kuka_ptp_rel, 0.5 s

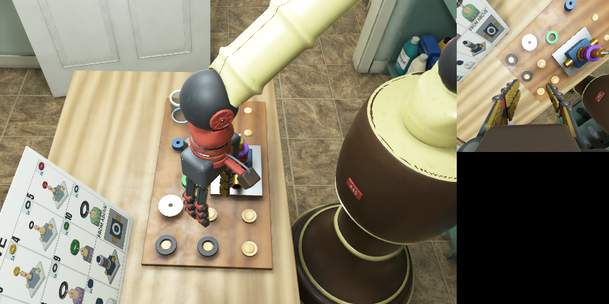R joints -1 16 23 89 0 53 66, 617 10 178, -2 0 -100, -91 -42 2, 61. Torso joints 263. Camera 777 374 864, -28 -53 -80, -91 42 4

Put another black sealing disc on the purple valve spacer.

PTP_REL {A1 -1.44, A2 4.26, A3 1.85, A4 -1.81, A5 0.05, A6 -4.40, A7 1.38}
